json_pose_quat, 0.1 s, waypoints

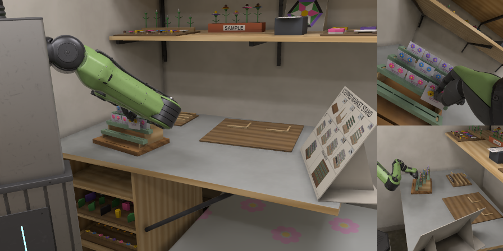R 403 -419 136, 23 -18 -96, 47 -84 27, 0, tips 21 45 123, 21 57 126, 6 34 78, -10 33 67. Base. Camera -1046 -102 559, 89 -34 -30, -37 -93 -3
{"arm": {"position": [0.403, -0.419, 0.136], "rotation": [0.118, 0.955, 0.260, 0.088], "gripper": 0.000, "thumb": [0.021, 0.045, 0.123], "index": [0.021, 0.057, 0.126], "middle": [0.006, 0.034, 0.078], "ring": [-0.010, 0.033, 0.067]}, "base": [0.000, 0.000, 0.000]}

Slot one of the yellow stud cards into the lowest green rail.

{"arm": {"position": [0.403, -0.419, 0.139], "rotation": [0.117, 0.955, 0.261, 0.084], "thumb": [0.022, 0.050, 0.121], "index": [0.021, 0.051, 0.124]}, "base": [-0.001, 0.000, 0.000]}
